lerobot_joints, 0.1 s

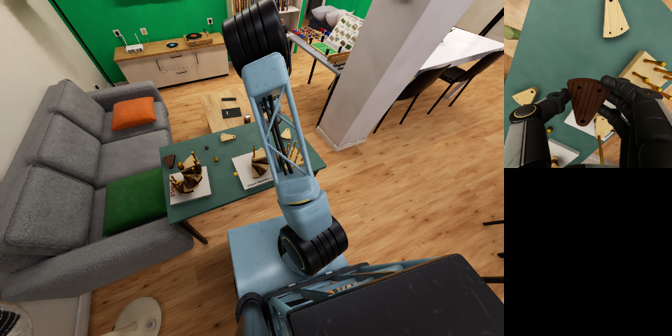R joints -15 41 -34 98 29 50 111, 744 -108 948, 0 0 -100, -79 -61 0, 61, tips 0 -42 175, 30 30 177, 0 43 178, -30 30 177. Torso joints 499. Base. Camera 9 185 1638, 54 -14 -83, -25 -97 0
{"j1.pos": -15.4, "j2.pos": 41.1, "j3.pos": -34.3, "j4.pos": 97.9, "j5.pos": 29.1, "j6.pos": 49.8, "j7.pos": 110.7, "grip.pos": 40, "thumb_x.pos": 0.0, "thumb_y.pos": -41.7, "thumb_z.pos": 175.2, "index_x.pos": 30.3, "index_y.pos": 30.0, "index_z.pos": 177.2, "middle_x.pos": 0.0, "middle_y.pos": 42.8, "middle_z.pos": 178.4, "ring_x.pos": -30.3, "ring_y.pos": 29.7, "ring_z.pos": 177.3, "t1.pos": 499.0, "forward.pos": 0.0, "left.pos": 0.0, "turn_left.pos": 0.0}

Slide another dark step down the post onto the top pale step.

{"j1.pos": -20.0, "j2.pos": 34.7, "j3.pos": -34.9, "j4.pos": 105.2, "j5.pos": 25.3, "j6.pos": 48.4, "j7.pos": 108.2, "grip.pos": 30, "thumb_x.pos": 0.0, "thumb_y.pos": -16.0, "thumb_z.pos": 168.5, "index_x.pos": 30.3, "index_y.pos": 20.3, "index_z.pos": 174.9, "middle_x.pos": 0.0, "middle_y.pos": 20.9, "middle_z.pos": 174.3, "ring_x.pos": -30.3, "ring_y.pos": 18.0, "ring_z.pos": 174.3, "t1.pos": 499.0, "forward.pos": -0.2, "left.pos": 0.0, "turn_left.pos": 0.0}
